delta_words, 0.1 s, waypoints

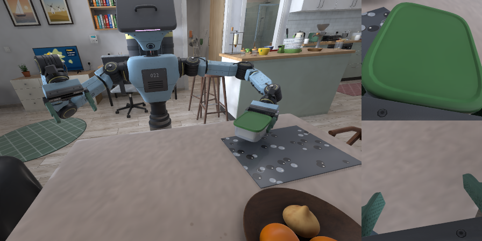R -382 227 531, 49 75 -45, -68 0 -74, 110. L 298 356 612, -61 44 -65, -72 1 69, 103. Camera 421, -2 46 89, 100 5 0

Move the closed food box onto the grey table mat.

R right 0 L right 42 up 1 near 25 ccw 9 close 5
